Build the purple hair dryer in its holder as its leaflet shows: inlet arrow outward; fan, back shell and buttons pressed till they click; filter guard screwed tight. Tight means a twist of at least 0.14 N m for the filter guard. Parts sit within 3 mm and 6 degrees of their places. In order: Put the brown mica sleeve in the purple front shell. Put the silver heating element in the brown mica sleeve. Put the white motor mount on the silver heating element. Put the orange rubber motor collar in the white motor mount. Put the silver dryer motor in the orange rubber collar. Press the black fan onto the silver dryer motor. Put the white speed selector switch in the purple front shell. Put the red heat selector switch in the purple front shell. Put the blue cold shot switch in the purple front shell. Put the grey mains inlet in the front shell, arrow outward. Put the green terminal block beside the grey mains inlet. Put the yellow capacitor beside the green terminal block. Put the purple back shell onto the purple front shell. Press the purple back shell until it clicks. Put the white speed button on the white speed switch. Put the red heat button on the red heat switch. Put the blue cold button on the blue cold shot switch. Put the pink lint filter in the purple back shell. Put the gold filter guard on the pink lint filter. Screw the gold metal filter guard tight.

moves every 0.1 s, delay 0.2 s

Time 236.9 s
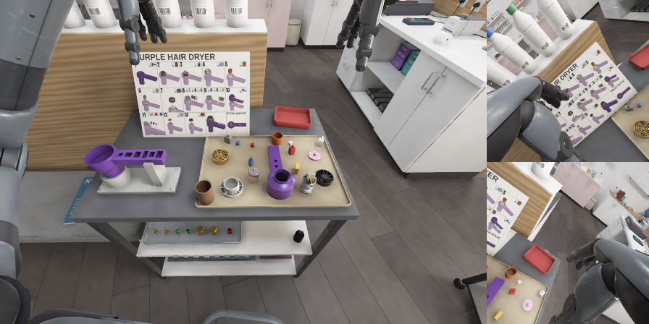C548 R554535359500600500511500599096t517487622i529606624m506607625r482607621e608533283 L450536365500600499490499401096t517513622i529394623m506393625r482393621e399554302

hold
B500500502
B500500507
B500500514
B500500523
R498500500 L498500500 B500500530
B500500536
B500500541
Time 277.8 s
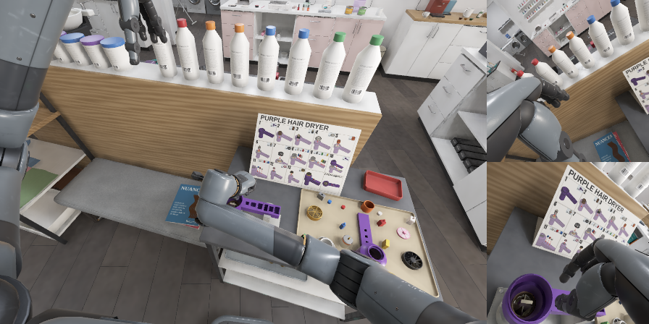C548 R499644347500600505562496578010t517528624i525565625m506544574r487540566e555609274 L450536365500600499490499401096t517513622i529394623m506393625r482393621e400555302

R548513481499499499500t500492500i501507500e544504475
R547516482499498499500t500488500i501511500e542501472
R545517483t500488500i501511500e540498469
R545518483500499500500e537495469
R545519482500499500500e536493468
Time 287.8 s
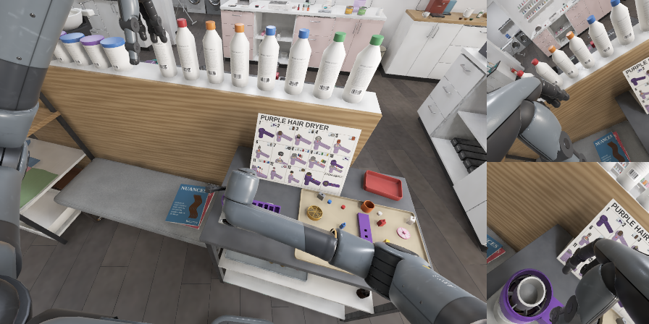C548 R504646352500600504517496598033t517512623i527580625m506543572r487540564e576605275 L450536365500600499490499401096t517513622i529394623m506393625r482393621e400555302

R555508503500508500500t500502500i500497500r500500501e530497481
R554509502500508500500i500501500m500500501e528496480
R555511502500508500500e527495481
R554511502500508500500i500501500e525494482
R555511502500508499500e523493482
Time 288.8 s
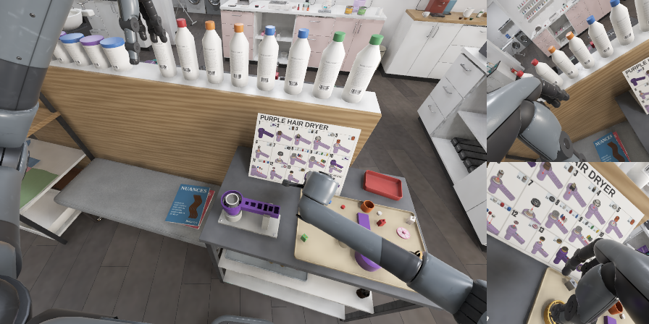C548 R560655354501600503544497590028t517516623i526577625m506544575r487540567e601599257 L450536365500600499490499401096t517513622i529394623m506393625r482393621e400554302

R554510503500508500500e512492489
R555510503501508500500e511492491
R556510502501508500500e509492493
R554510502500508500500e507493495
R555510503500508499500e505494498
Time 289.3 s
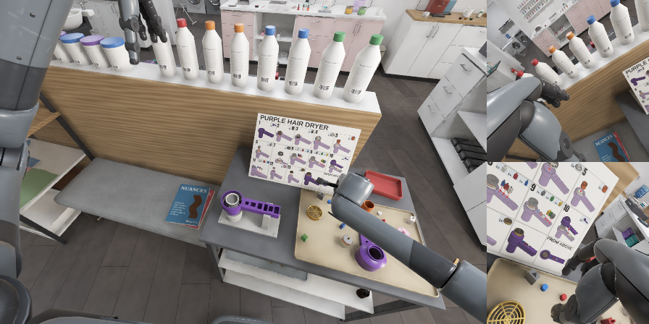C548 R590660356501600503557497582028t517516623i526577625m506544575r487540567e609595251 L450536365500600499490499401096t517513622i529394623m506393625r482393621e400555302

R554511502500508499500e503496500
R554512503500508500500e502497502
R549515502501508500500e499500505
R542519502501507500500
R530521501500505499500
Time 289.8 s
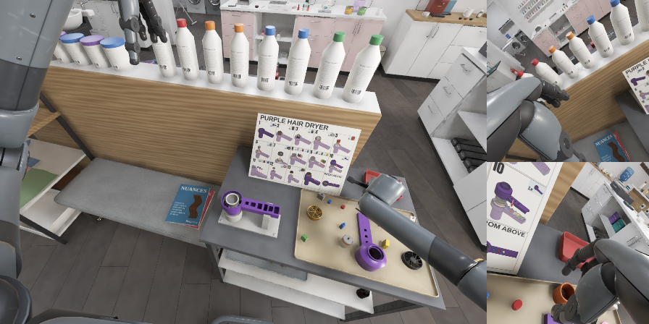C548 R622667357501600503570497572028t517516623i526577625m506544575r487540567e611592251 L450536365500600499490499401096t517513622i529394623m506393625r482393621e400554302

R517520500500503499500
R506514500
hold
hold
hold
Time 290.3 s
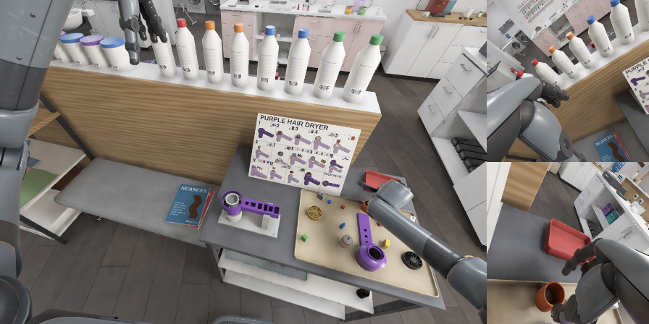C548 R631675357501600503573497568028t517516623i526577625m506544575r487540567e608595254 L450536365500600499490499401096t517513622i529394623m506393625r482393621e400554302

R500501500
R500503500
R499505500
R499507500
R499509500
R499509499
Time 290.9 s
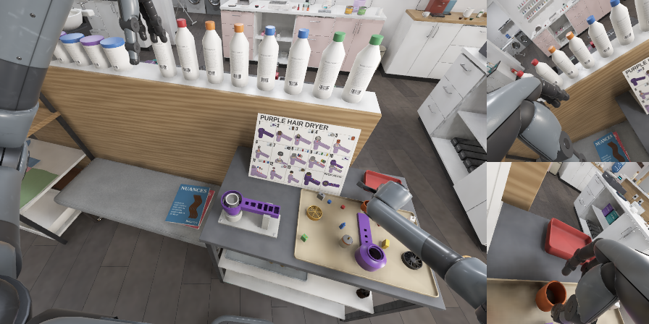C548 R631677357502600503573497568028t517516623i526577625m506544575r487540567e607595255 L450536365500600499490499401096t517513622i529394623m506393625r482393621e400554302

R500508500t500503500i500497500
R500506500t500505500i500495500
R500504500i500495500
Rt500504500i500495500
Rt500499500i500498500
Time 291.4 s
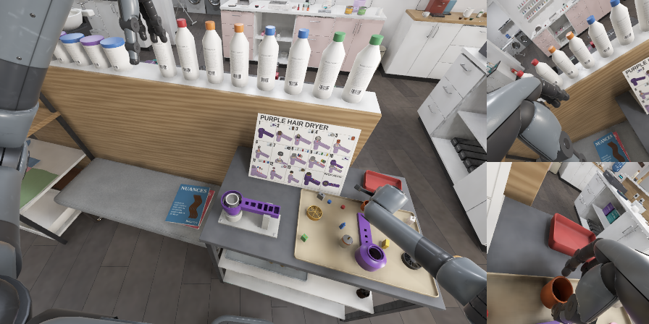C548 R631681357502600503573497568024t517518623i526575625m506544575r487540567e604597256 L450536365500600499490499401096t517513622i529394623m506393625r482393621e400554302

Rt500504500i499495499m500500499r500500499
Rt500508499i499492498m500500497r500500497
Rt501508499
Rt501509499i499492499m500500497r500500497
Rm500500497r500500497
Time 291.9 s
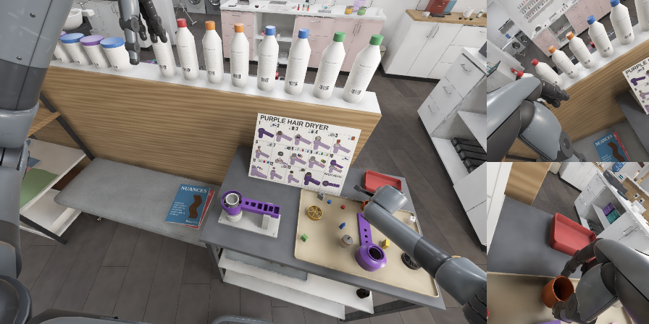C548 R631681357502600503573497568021t516520624i526571625m506544573r487540565e604597256 L450536365500600499490499401096t517513622i529394623m506393625r482393621e400555302

Rm500500497r500500497
Rm500500497r500500497
R500500500
R500498500m500500497r500501497
R500496500
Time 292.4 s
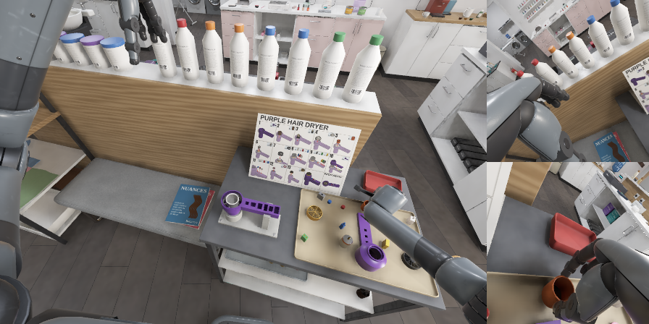C548 R631681357502600503573497568021t516520624i526571625m506544568r487540560e604597256 L450536365500600499490499401096t517513622i529394623m506393625r482393621e400555302

R500490500i499492498m500500497
R500486500m500501498r500501499
R500484500
R500486500
R499492500
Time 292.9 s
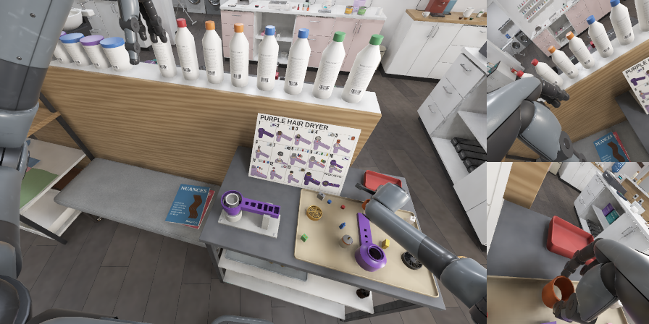C548 R631678357502600503573497568021t516520624i526571625m506544565r487542557e606596255 L450536365500600499490499401096t517513622i529394623m506393625r482393621e400554302

hold
hold
hold
R492488499500498500500e507493496
R482477498500495500500e512489491
R468475498500491499500e511491490
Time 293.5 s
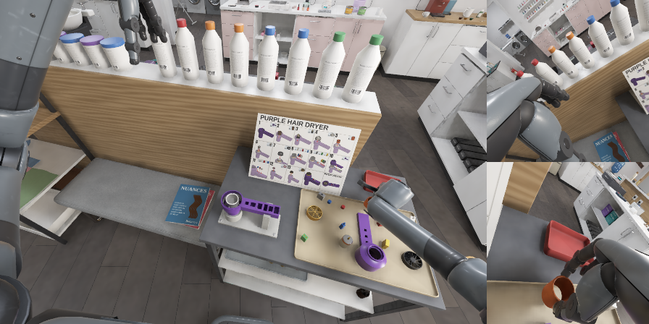C548 R630674357502600503573497568021t516520624i526571625m506545564r487542557e608595254 L450536365500600499490499401096t517513622i529394623m506393625r482393621e400554302

R456479498499488499500e507495492
R448484498498487499500t503508498m500500499r500501499e504497495
R447488498499487499500e501499498
R446490498499486499500e499501500
R446490498499486499500e498502503
